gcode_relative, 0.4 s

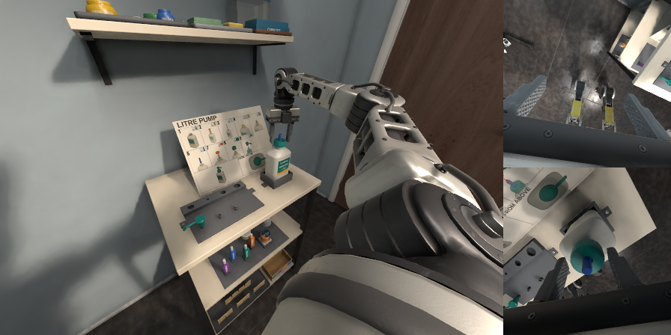R 410 -595 200, 0 0 -100, -61 -80 0, 56. L 477 139 333, 0 0 -100, 0 -100 0, 110. Base. Head -49 34. Camera 98 -67 469, 55 -63 -55, -76 -66 0

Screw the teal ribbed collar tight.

T1 G91 G1 X0.7 Y-0.7 Z-6.0
